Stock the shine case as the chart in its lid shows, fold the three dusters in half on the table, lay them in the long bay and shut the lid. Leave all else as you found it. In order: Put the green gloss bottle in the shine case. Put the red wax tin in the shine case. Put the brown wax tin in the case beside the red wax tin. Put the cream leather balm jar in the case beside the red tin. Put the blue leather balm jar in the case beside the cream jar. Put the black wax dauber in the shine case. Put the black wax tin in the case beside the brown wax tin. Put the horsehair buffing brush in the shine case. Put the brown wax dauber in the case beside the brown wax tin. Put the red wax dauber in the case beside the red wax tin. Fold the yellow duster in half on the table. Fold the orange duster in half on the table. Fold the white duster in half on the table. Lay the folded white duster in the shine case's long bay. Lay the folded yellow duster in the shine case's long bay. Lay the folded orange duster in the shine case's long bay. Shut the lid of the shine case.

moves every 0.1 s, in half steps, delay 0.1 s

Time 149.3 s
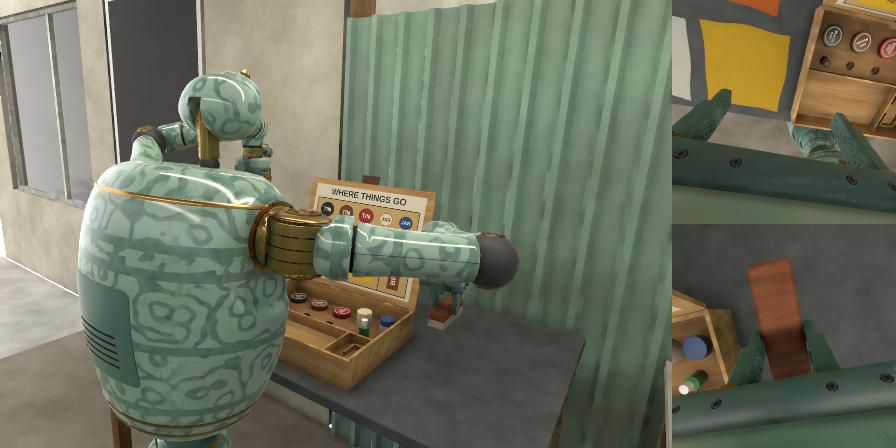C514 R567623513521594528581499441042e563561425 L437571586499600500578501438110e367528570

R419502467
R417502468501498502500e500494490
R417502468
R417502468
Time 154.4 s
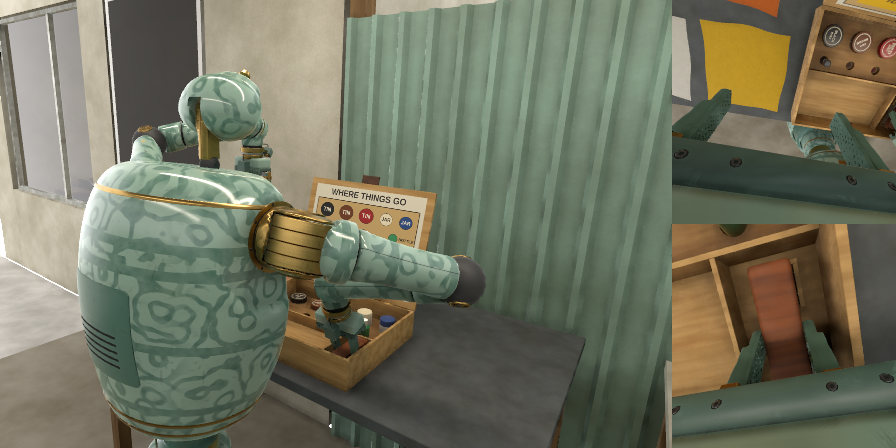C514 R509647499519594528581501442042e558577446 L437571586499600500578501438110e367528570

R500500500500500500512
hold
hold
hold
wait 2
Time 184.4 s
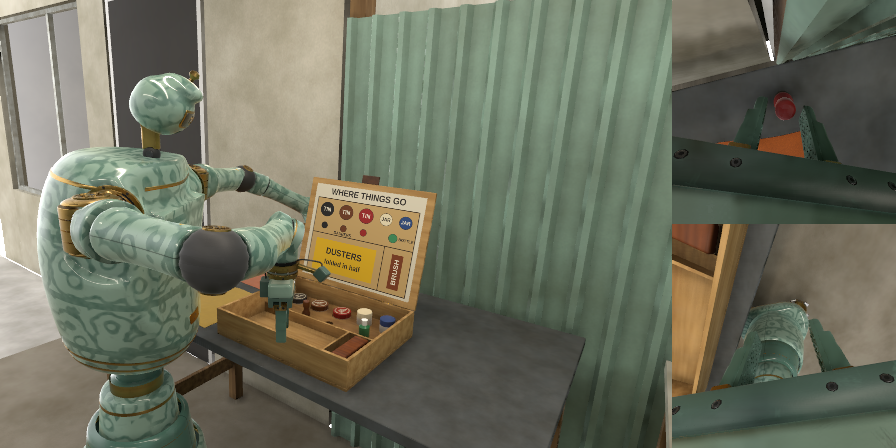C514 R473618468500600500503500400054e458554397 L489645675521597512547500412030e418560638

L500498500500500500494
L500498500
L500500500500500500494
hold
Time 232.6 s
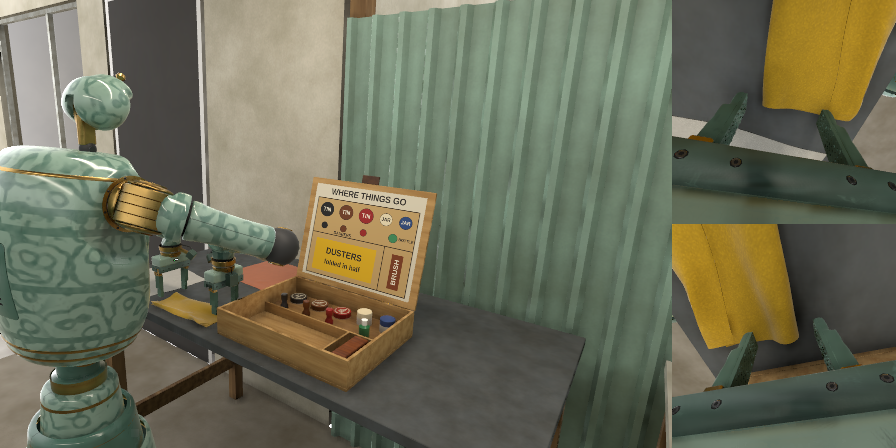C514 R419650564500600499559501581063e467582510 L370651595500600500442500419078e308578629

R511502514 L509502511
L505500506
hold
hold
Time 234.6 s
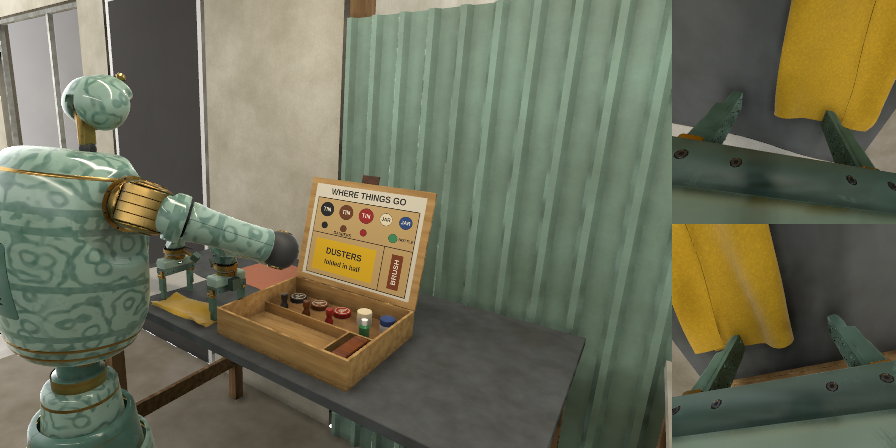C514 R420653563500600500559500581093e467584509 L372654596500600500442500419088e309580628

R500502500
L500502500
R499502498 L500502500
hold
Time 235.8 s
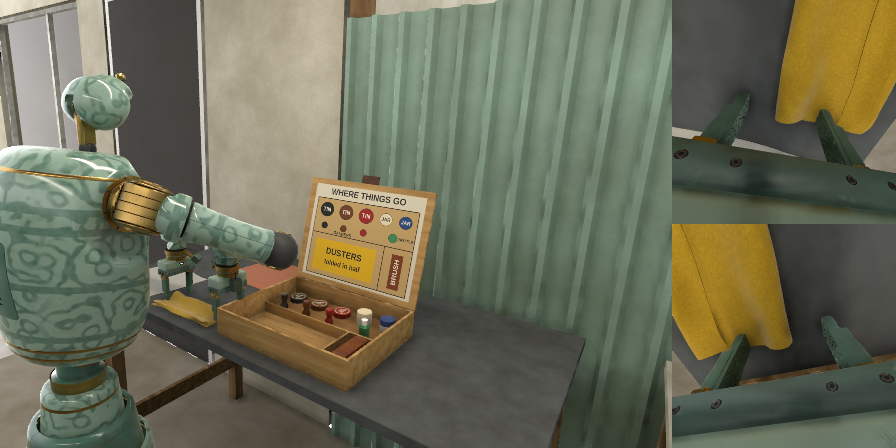C514 R421654564500600500559500581080e467585509 L373655597500600500442500419074e310580628

R504502505 L504500505
R504500505500500500495 L502500506502500499496
R504500505 L502502506
R504502505502500499495 L502502503502500499495
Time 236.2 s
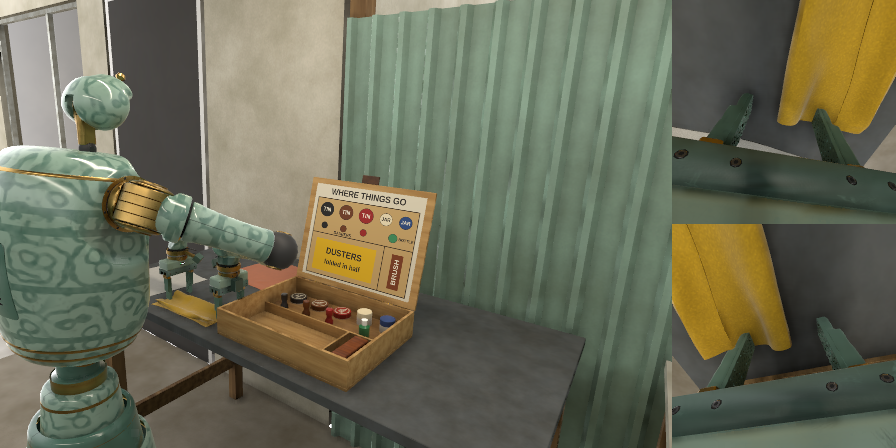C514 R422655565500600499559500581070e466585509 L373655598500600500442500419067e310580628

R502502503 L502500503
R504500505502500499496 L504502505500500500496
R505500506 L505502506
R504502505500500500495 L504500505500500500495
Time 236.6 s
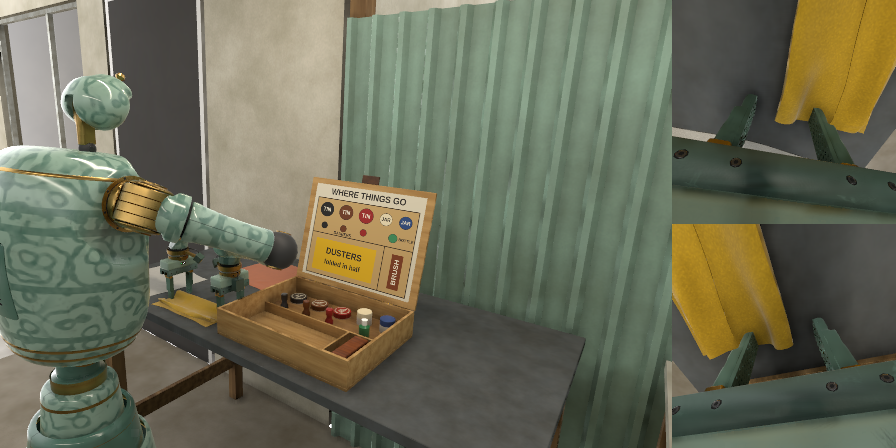C514 R423655566500600500559500581062e466585509 L374655598500600499441499419059e310580628

R504502505 L504500505502500499500
R504500505500500500495 L504502505502500499496
R504500505 L504502505
R504502505502500499495 L504500505502500499495
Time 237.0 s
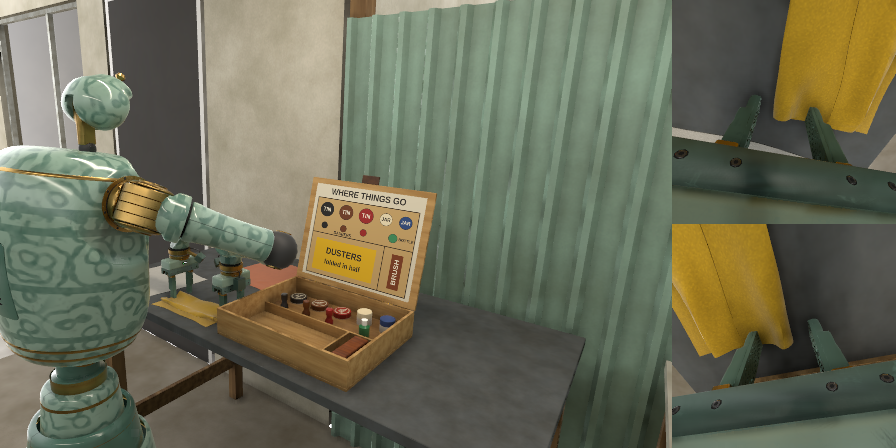C514 R423655567500600500559501581052e466585510 L374655599500600499441499419050e310580628

R504502505 L504500505
R504500505502500499495 L504502505500500500496
R504500505 L504502505500500500500
R504502505500500500495 L504500505502500499495
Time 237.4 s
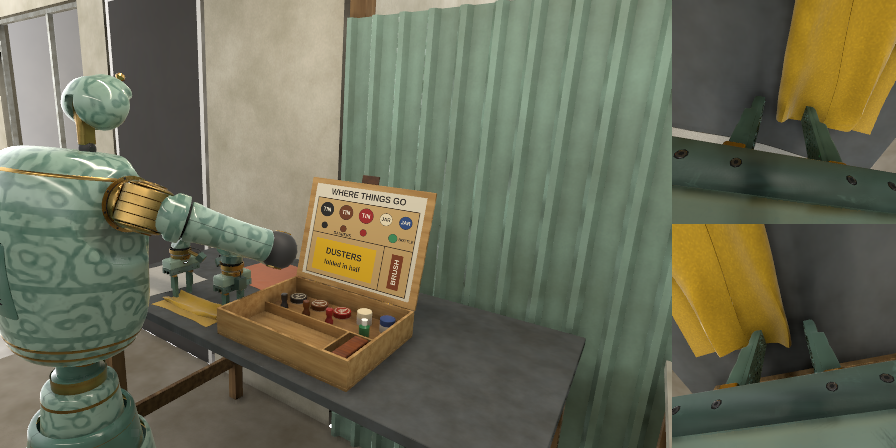C514 R424655568500600500559500581043e466585510 L375655600500600499441499419042e310580628

R504502505 L504500505
R504500505500500500495 L504502505500500500496
R504500505 L504502505
R504502505502502499495 L504502505500500500495
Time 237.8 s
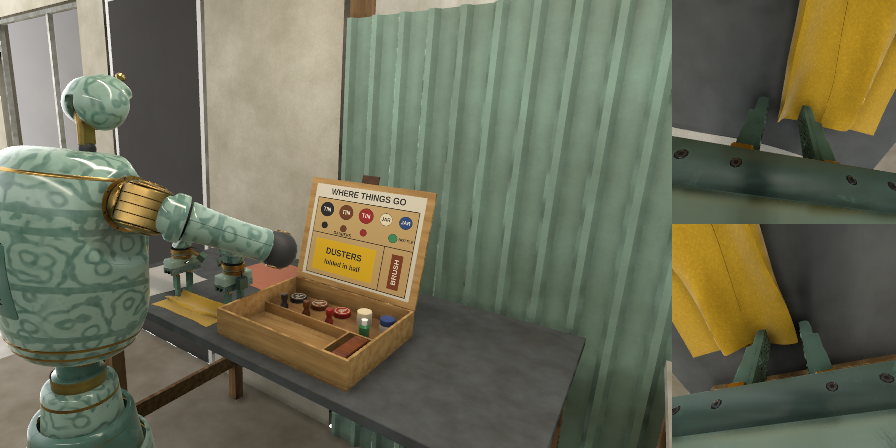C514 R425655569500600500559500581034e466585511 L376655601500600499441499419034e311580628

R504502505 L504500505
R502500503
hold
hold
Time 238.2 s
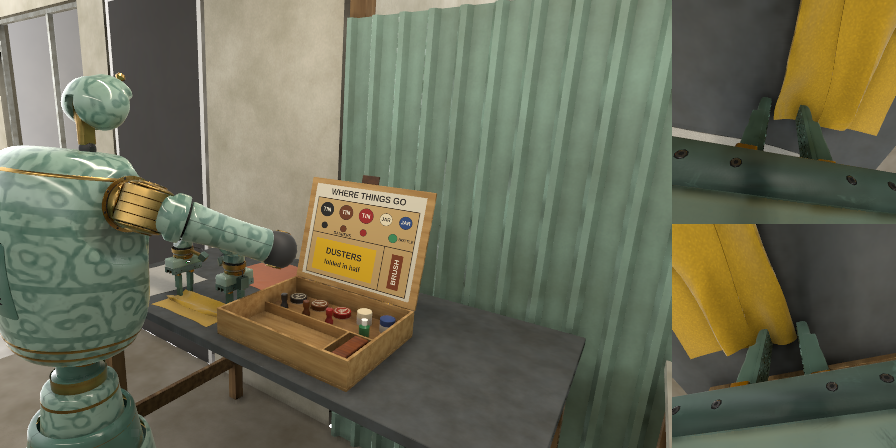C514 R425655569500600500560500580029e466584511 L376655602500600499441499419029e311580628

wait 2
R500502500 L500502500
R500504500498500501500 L500504500498500501500
R500504500497500502500 L500504500497500502500
R501504502495500504500 L500504500497500502500
L500504500497500502500
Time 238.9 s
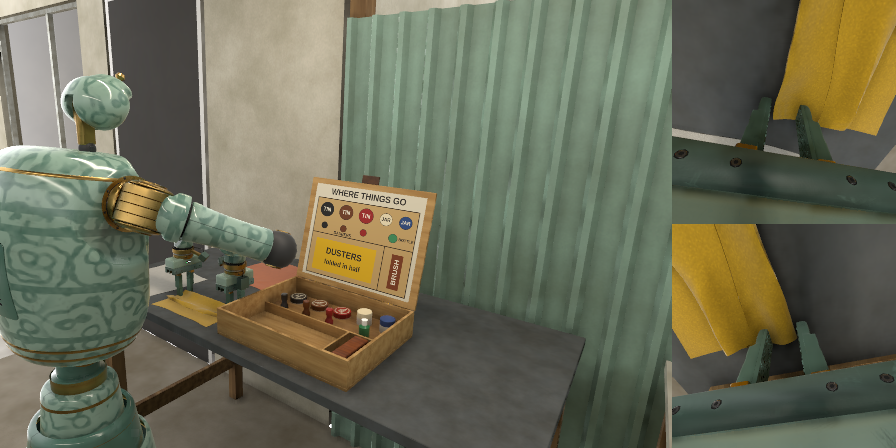C514 R425655569499600499560501580029e466584511 L376655602499600498441498419029e311580628

R500504500497500502500 L500504500497500502500
R500504500497500502496 L500504500497500502496
R499502498 L499504498
R499502498502500499496 L498504497500500500493
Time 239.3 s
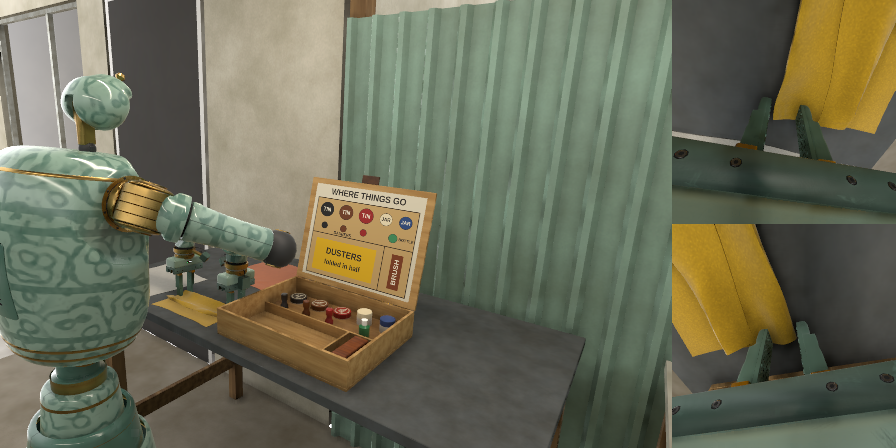C514 R425655569497600496559505580026e465584512 L376656602497600496441495419029e312580628

R499504498
R498504497500500500496 L496506498500500500496
hold
R498506497500500500495 L496504498500500500496
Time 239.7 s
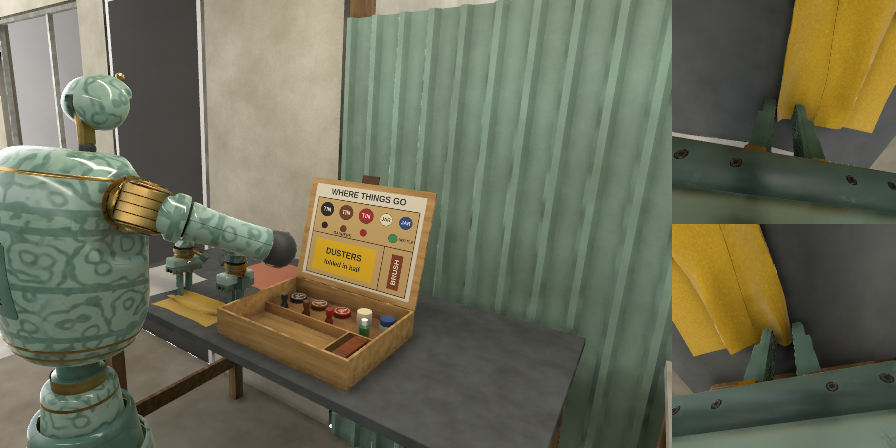C514 R425655569497600496559505580019e466584511 L376656601497600495441494419019e312580628

R496504495
R497504492500500500495 L496506498502500499496
hold
R497506492497500500496 L496504498501500502497
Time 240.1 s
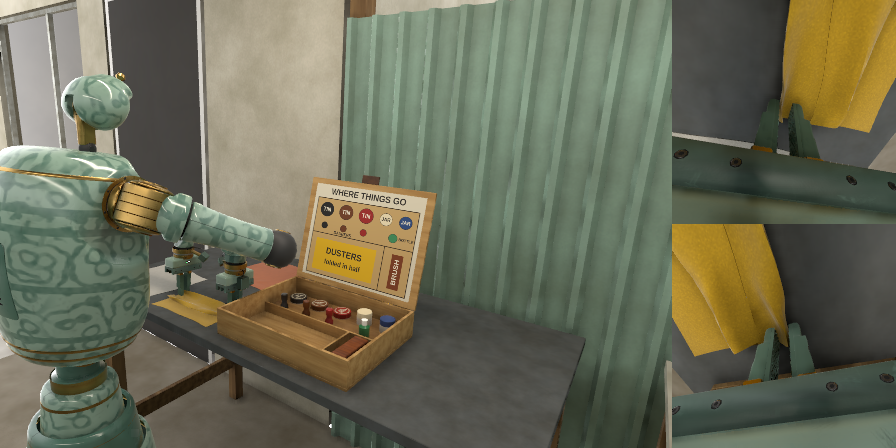C514 R424655569497600497559504580013e466584511 L375656601498600495441495419012e311580628

R495506494 L495504496
R495506491498500501496 L496506495500500500496
L496506495500500500500
R497506490 L495504494
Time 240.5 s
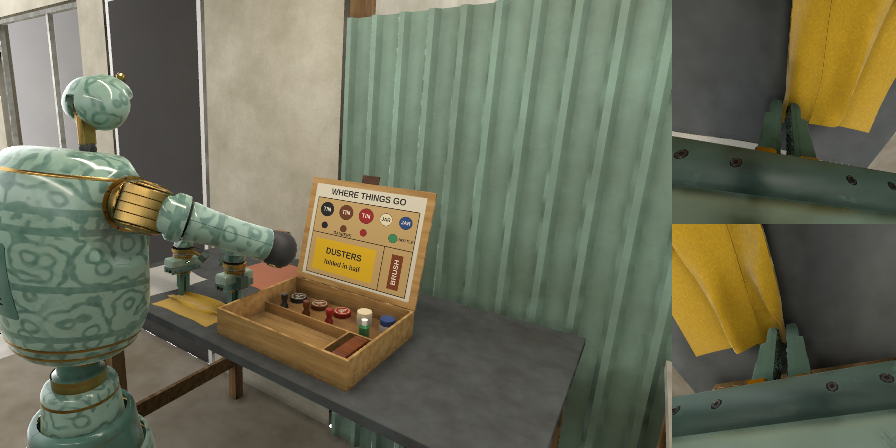C514 R424655568497600497559504580005e466584511 L375656601498600495442495419007e311580628

R497504492 L494504492
R497504492
hold
L495506496
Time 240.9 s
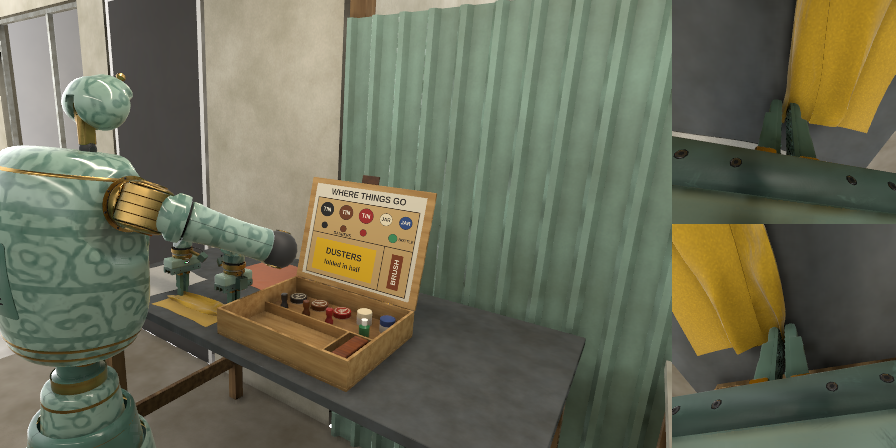C514 R424655568497600497559504580005e466584511 L375655600498600496442495419007e311580628

hold
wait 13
R500500500500500500500 L500500500500500500500
hold
R499500498 L499500498
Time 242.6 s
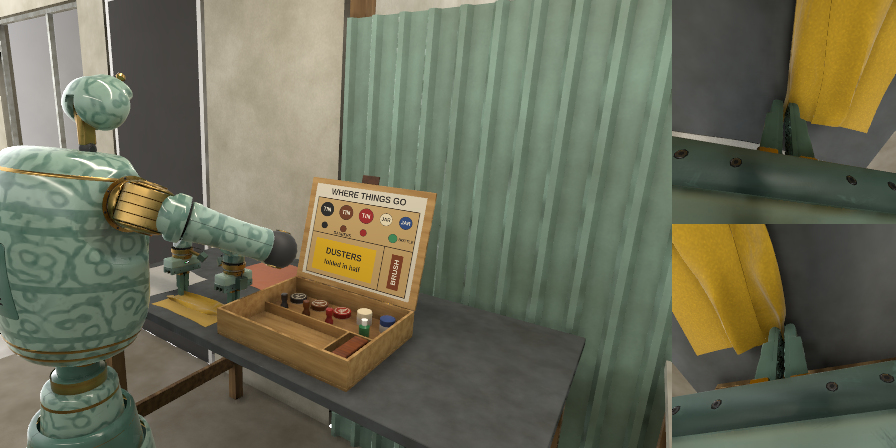C514 R424655568497600497559504580004e466584511 L375655600498600496442495419004e311580628

R499500498500500500495
R499500498
hold
R499500498500500500510 L499500498500500500508
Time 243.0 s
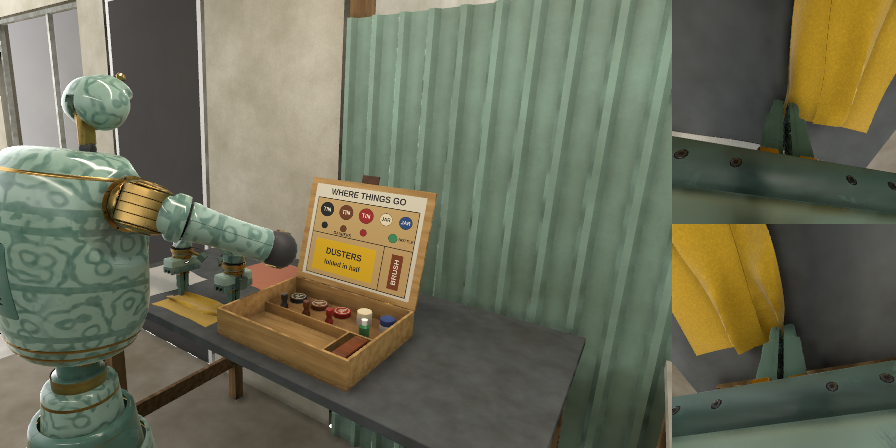C514 R424655568497600497559504580003e466584511 L375655600498600496442495419004e311580628

hold
hold
hold
hold
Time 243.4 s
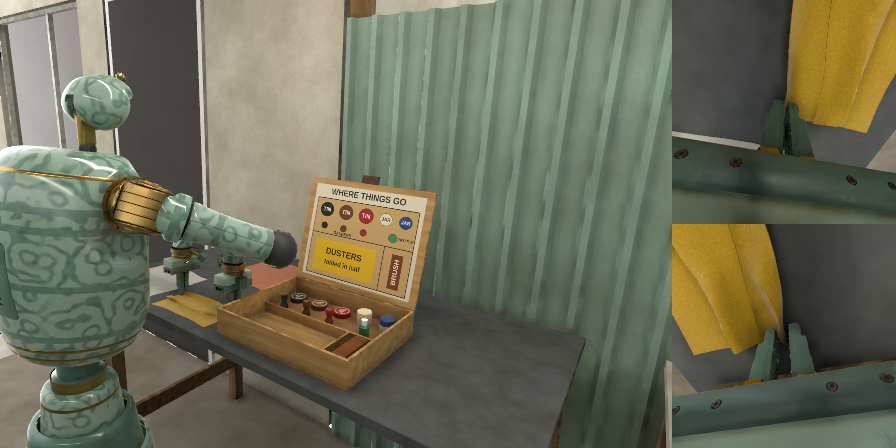C514 R423655568497600497559504580013e466584511 L375655600498600496442495419004e311580628

hold
R500500500500500500488 L500500500500500500488
hold
hold
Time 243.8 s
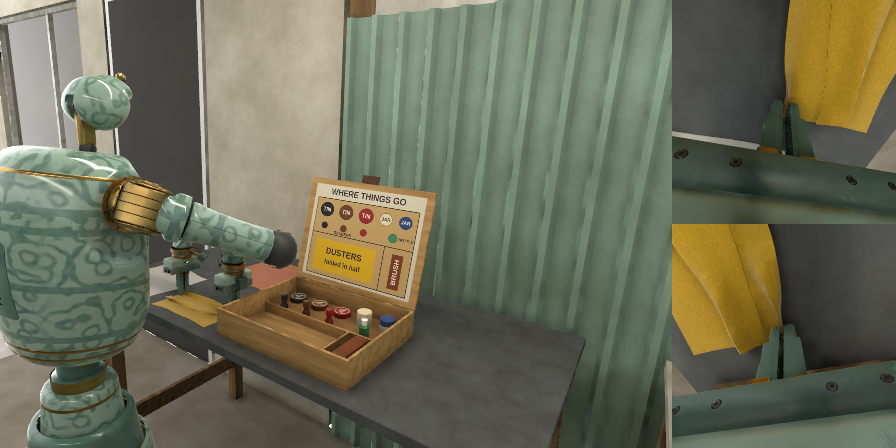C514 R423655568497600497559504580003e466584511 L375655600498600496442495419003e311580628

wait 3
R498496494499500498500 L495496496
R495488491 L494490495501500502500
R494478492 L492480493
R494470492 L494470492
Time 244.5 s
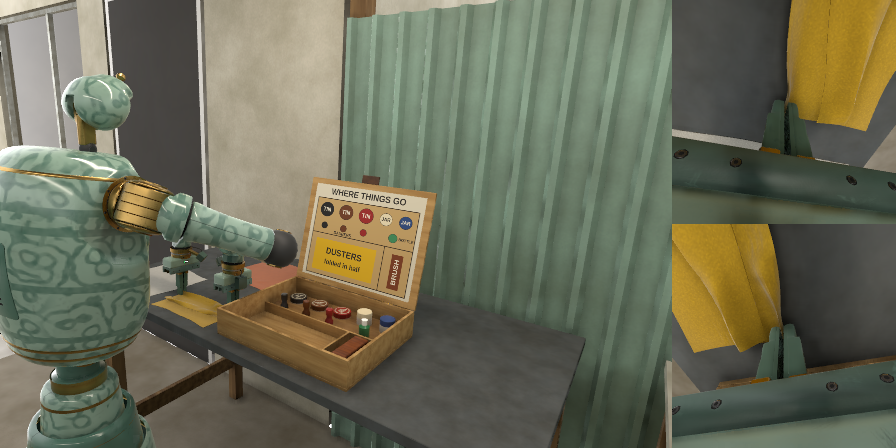C514 R423654567498600497559504580003e466584511 L374654600498600496442495419003e311579628

R494462492 L494462492
R493456491499498498500 L494456492
R491450489 L493450491501500502500
R492446486 L491448489503500500500
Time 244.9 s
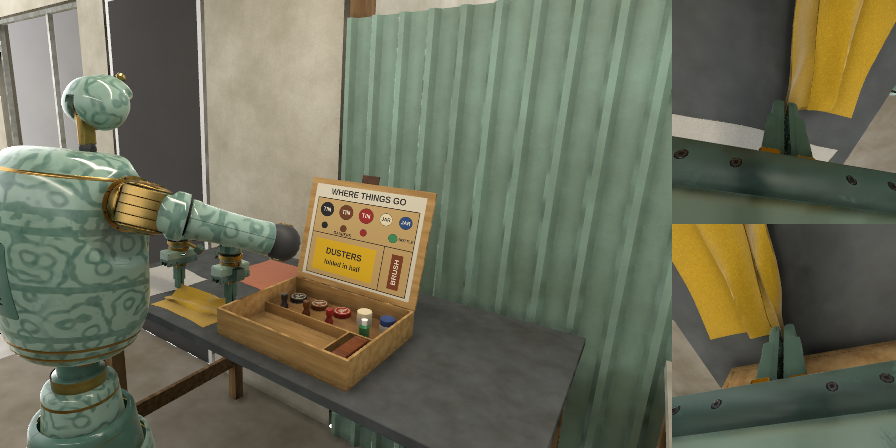C514 R422646565498600497559504581003e468579511 L373647598498600496442496419003e310575630

R491446485500500500500 L492446486
R487446483502500499500 L491446485502500499500
R485446484502500499500 L488446484
R487448483 L488448484502500499500
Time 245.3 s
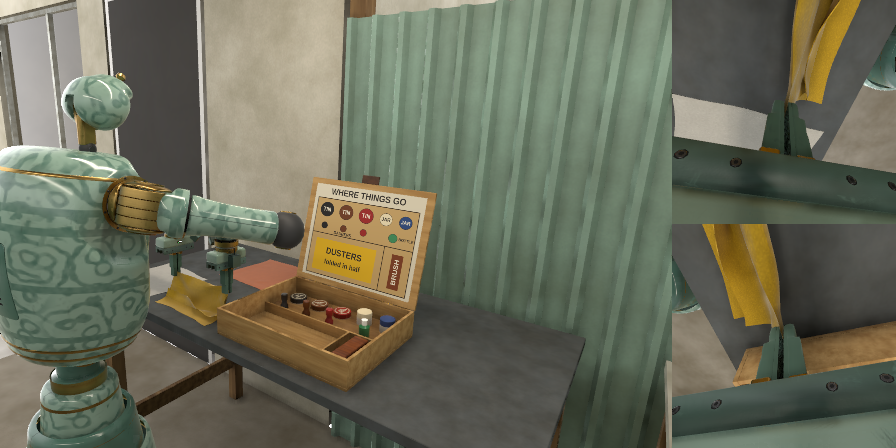C514 R420634562499600497559503581003e470571511 L371635595498600498442497419003e310567631

R487450483502500499500 L491452485
R488454484 L492456486
R489462486 L491462489503500500500
R491468489500500500500 L493468491
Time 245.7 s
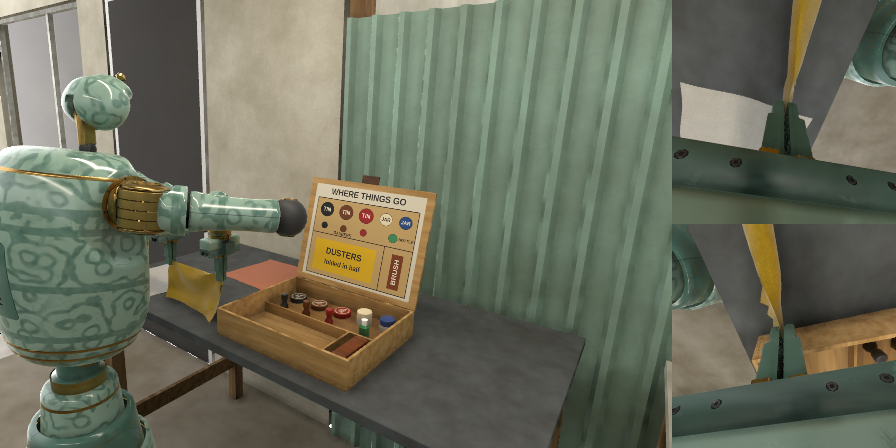C514 R417623558500600499559501581003e472562511 L369624592499600499442499419003e309558632

R493474491 L494474492
R495480494 L495480494
R498490497 L498490497
L499496498
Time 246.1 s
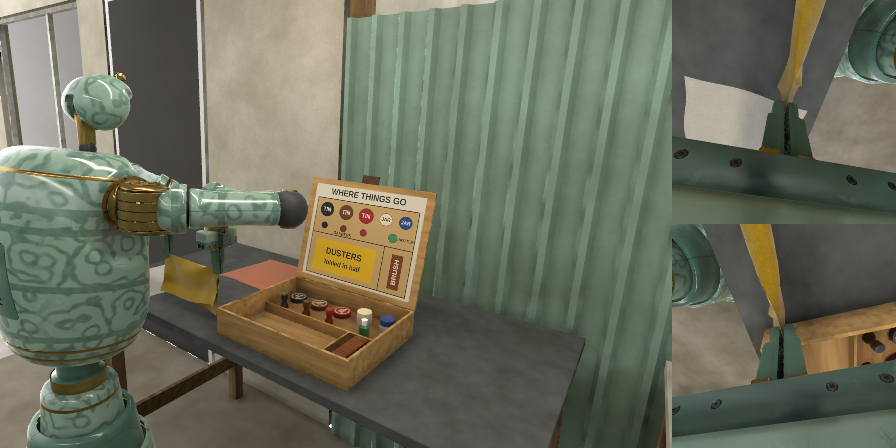C514 R416618556500600499559501581003e472559511 L368619591499600500442499419003e309555632

hold
hold
hold
hold
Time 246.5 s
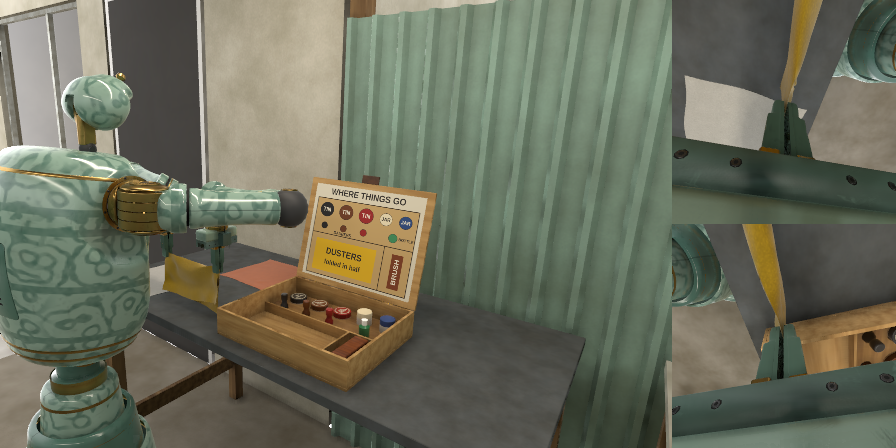C514 R416618556500600499559501581003e472559511 L368619591499600500442499419003e309555632

hold
hold
hold
hold
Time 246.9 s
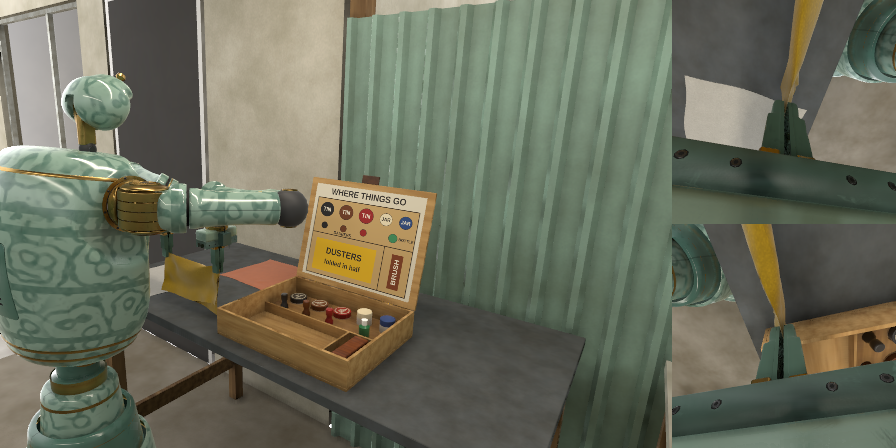C514 R416618556500600499559501581003e472559511 L368619591499600500442499419003e309555632

hold
hold
hold
R499500498
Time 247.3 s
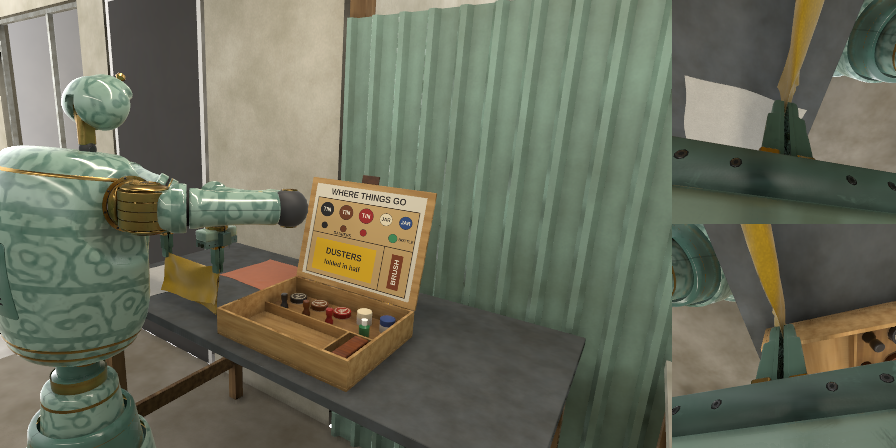C514 R416618556500600499559501581003e472559511 L368619591499600500442499419003e309555632

R496500495 L498502494
R493504491502500499500 L494504489
R489506486 L491506485
R484508482 L489510483500500497500
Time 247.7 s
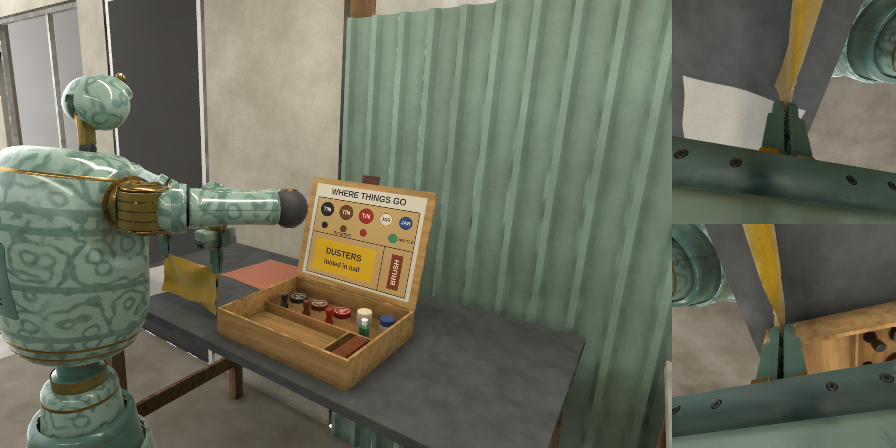C514 R415618556500600499559500581003e472559511 L367619590499600500442499419003e309555632

R483510481 L487512480
R483514478501500502500 L486514478
R485516481 L491518485
R491520489 L498522494498500501500
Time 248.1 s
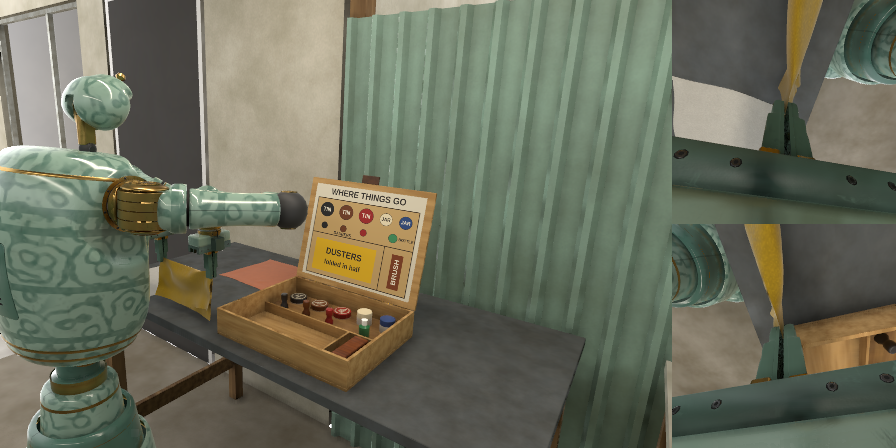C514 R412621552500600500559500581003e472560511 L365622586500600500442500419003e309557632

R502524503498500501500 L506524508497500502500
R511526514497500502500e498526497 L512526519497500502500
R517524522495500504500e498528497 L517524525496500501500
R520522525495500504500 L518520527494500502500
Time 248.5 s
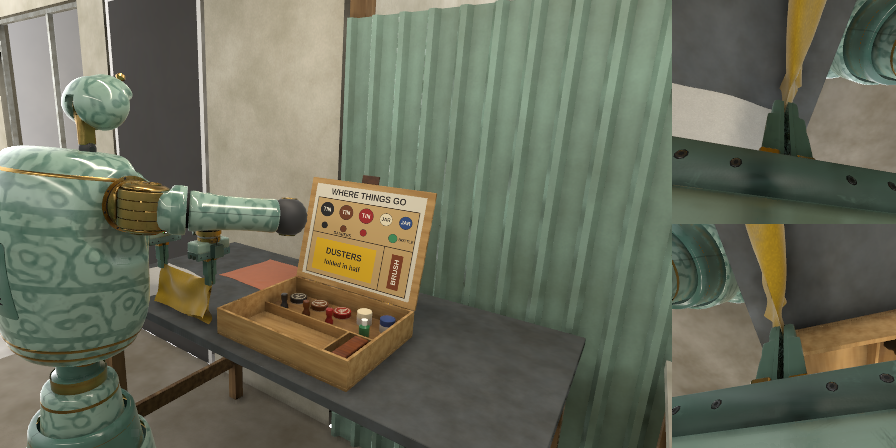C514 R412626552499600498559502581003e471566510 L366628587498600498441497419003e309562632

R520520525495500504500 L518518527495500504500
R518520527495500504500 L520518525495500504500
R520520525495500504500 L520520525495500504500
R520522525495500504500 L518520527495500504500
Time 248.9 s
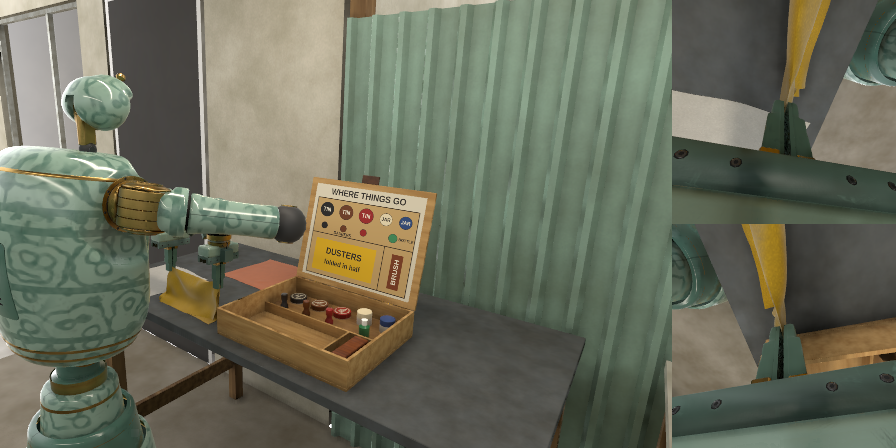C514 R416630557496600494559507581003e471569511 L370632593496600494442493419003e310564632

R520522525495500504500 L517522525495500504500
R518522524495500504500 L517522525492500503500
R518524524495500504500 L517524522492500503500
R518526524495500504500 L517526522495500504500
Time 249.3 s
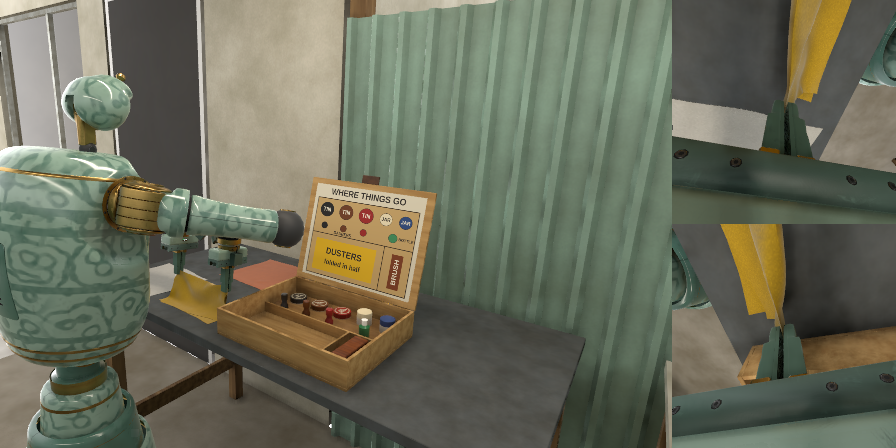C514 R421636564492599489558513580003e469573513 L374637599492599488442486420003e312569631

R516528521494500505500 L514526522495500504500
R513530517494500505500 L513528520494500505500
R513530517494500505500 L513530517494500505500
R513530517494502505500 L512530516494500505500
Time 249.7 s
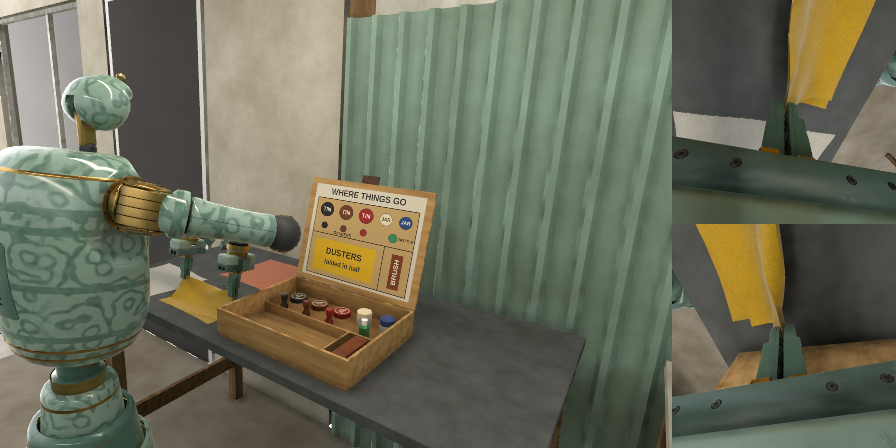C514 R424642568489598485558518580003e467576515 L377643603489598485442481420003e315571630

R512530516495502504500 L512528516494500502500
R510528513497500502500 L509526515496500501500
R507524509497500502500 L507524509498500501500
R506520508 L506520508498500501500
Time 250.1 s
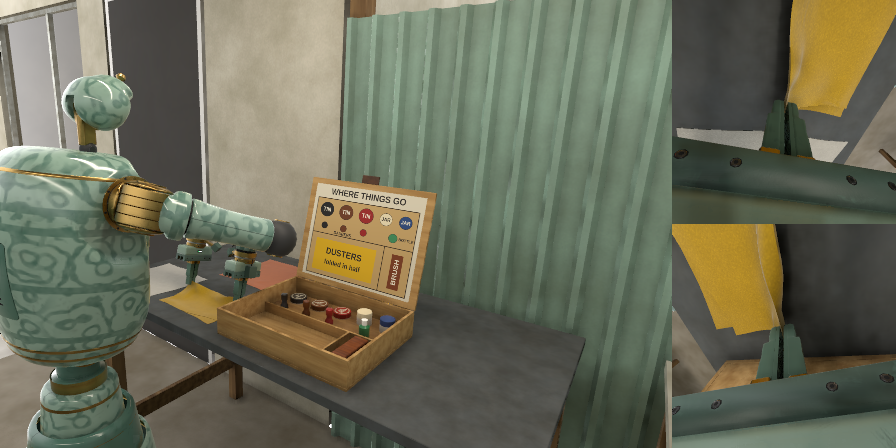C514 R426649572486597481557524578003e464580518 L380650607486597480443476422003e318576628

R505516506498500501500 L505516506498500501500
R504512505 L504512505
R502506503
hold
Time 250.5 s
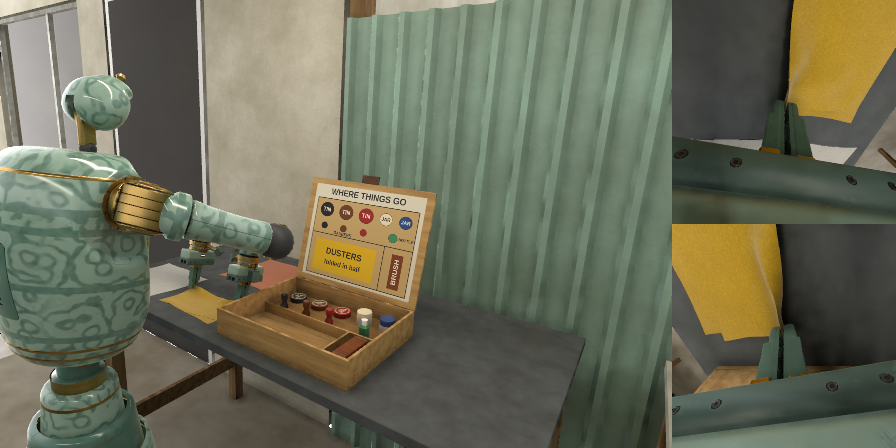C514 R427652573485597479557526578003e463582519 L381653608485597479443475422003e320578627

hold
hold
R499500498505500496500
R499502498509500493500
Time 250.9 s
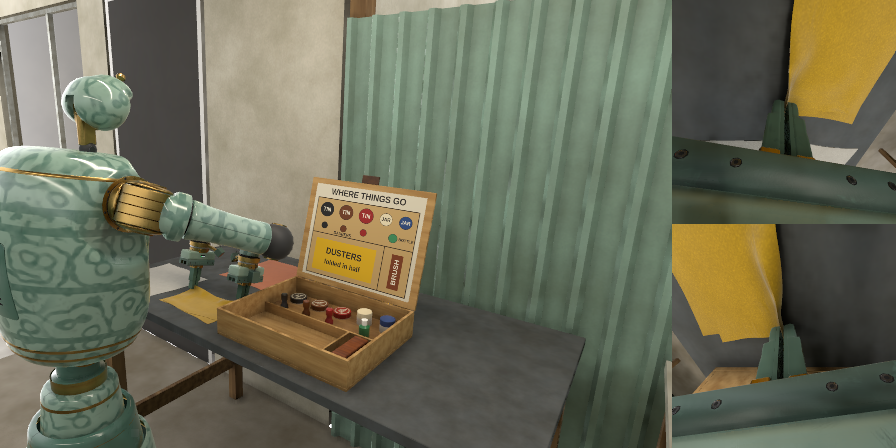C514 R428652573485597480557525578003e463582519 L381653608486597479443475422003e320578627

R500502500514500489500
R500502500517500487500
R500502500519500485500
R500504500519500485500
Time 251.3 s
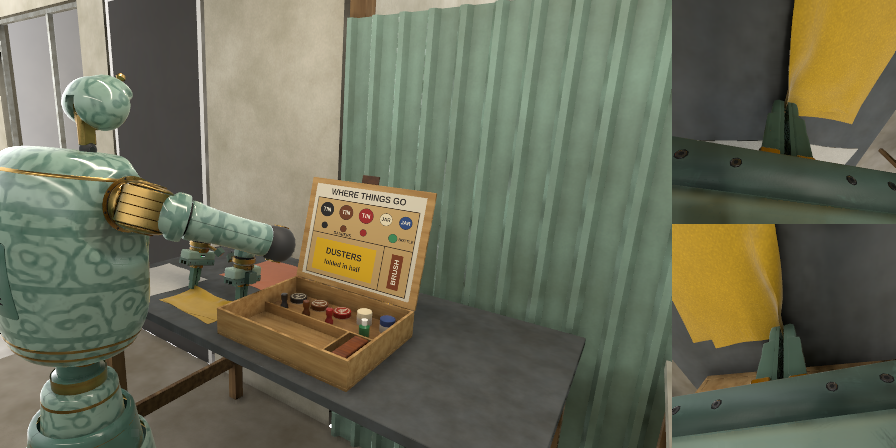C514 R428653573494599491559511580003e464582516 L381653608486597479443475422003e320578627

R499502498517500487500
R499500498513500490500
R500500500506500495500
hold
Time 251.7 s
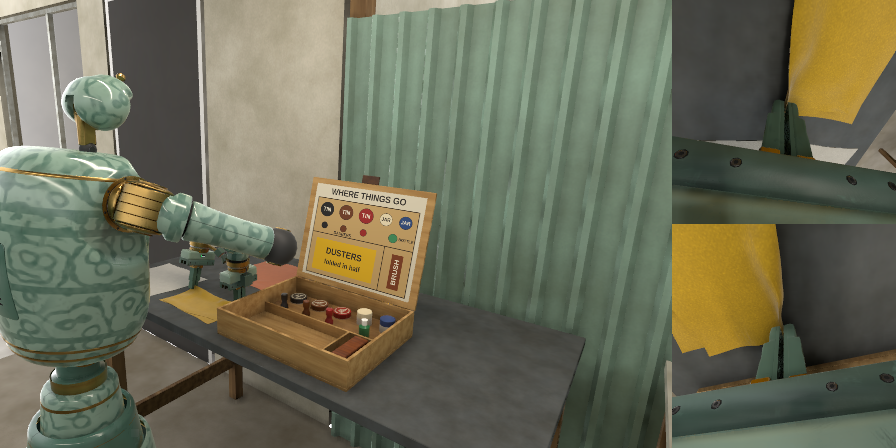C514 R428654573502600502559497581003e466583512 L381653608486597479443475422003e320578627

hold
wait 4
R499502498
hold
hold
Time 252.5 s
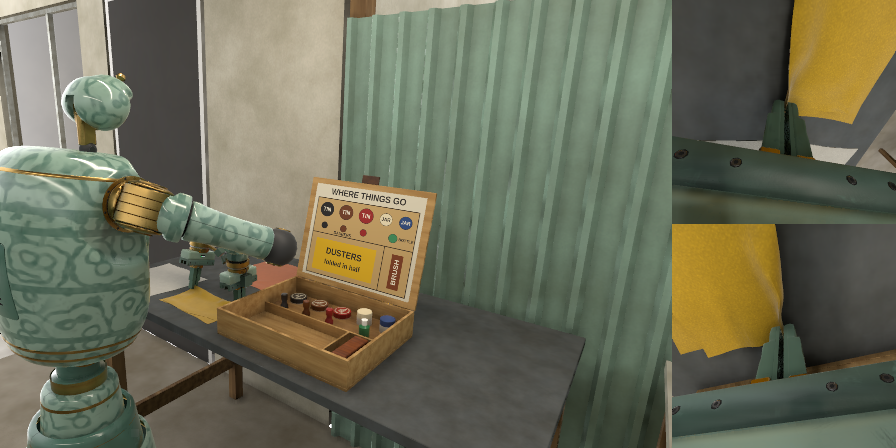C514 R428654573502600502559497580003e466584512 L381653608486597479443475422003e320578627

R500500500502500499510
hold
hold
R500498500
R500496500500500500507
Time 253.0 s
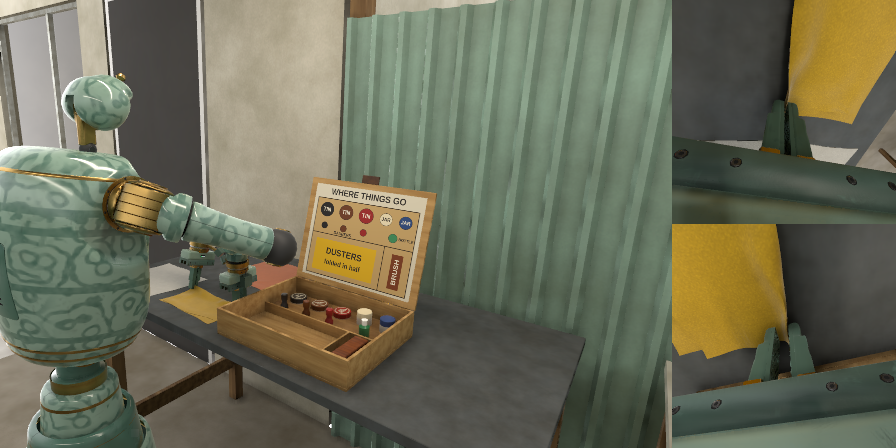C514 R428654573503600503559496580013e466584512 L381653608486597479443475422003e320578627

hold
R499500498500500500505
hold
R499502498500500500507
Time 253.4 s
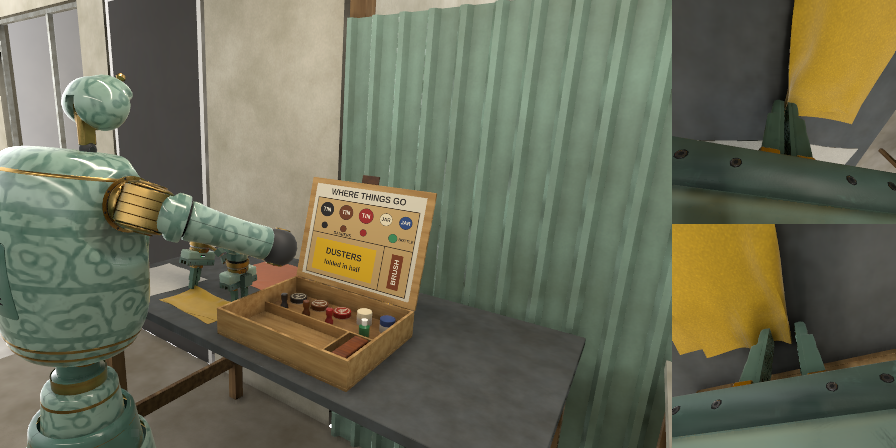C514 R428654573503600503559496580025e466584512 L381653608486597479443475422003e320578627

hold
R500500500500500500506
R500502500
R500502500500500500506
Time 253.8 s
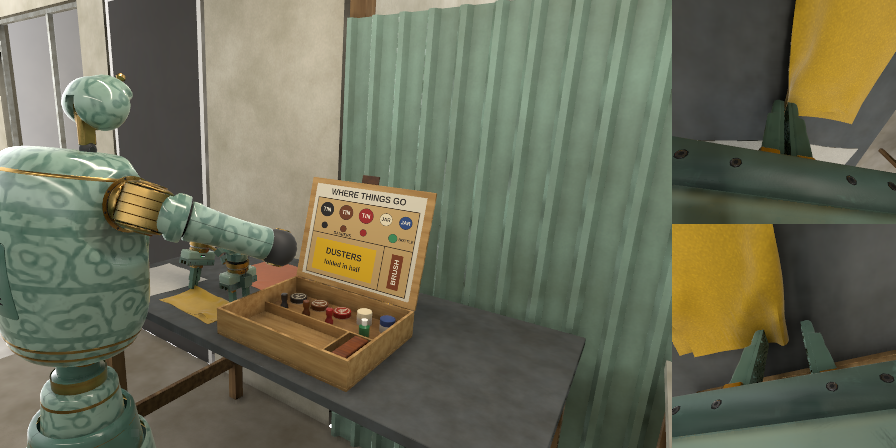C514 R428654573503600503559496580037e466584512 L381653608486597479443475422003e320578627

hold
R499500498500500500506
hold
hold
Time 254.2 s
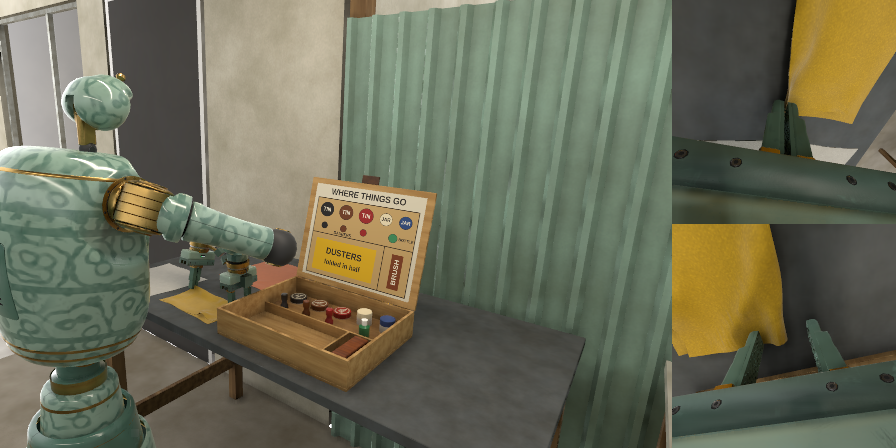C514 R428654573502600503559497580049e466584512 L381653608486597479443475422003e320578627

hold
L500500500498500501522
hold
hold
hold
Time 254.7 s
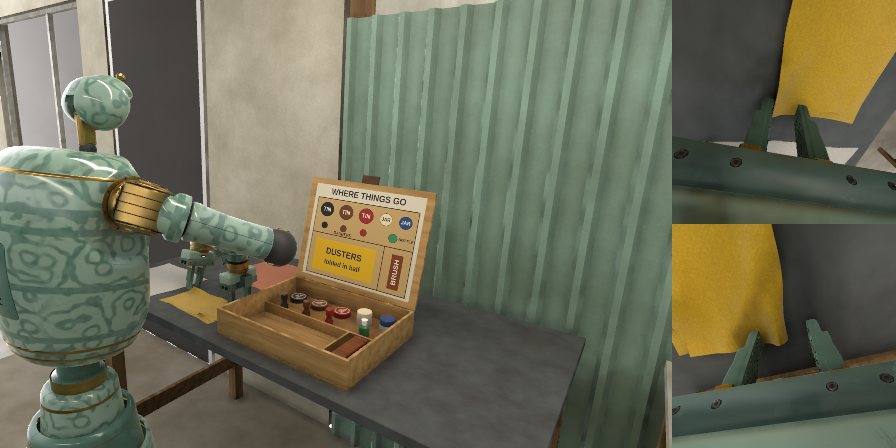C514 R428654573502600503559497580049e466584512 L381653608485597479443474422025e320578627

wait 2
R500488500501498502500 L500486500503498500512
R500474500 L503472500504498499519
R504460505498500501500 L508460504506500495500
R507450509497500502503 L512452506508500494509
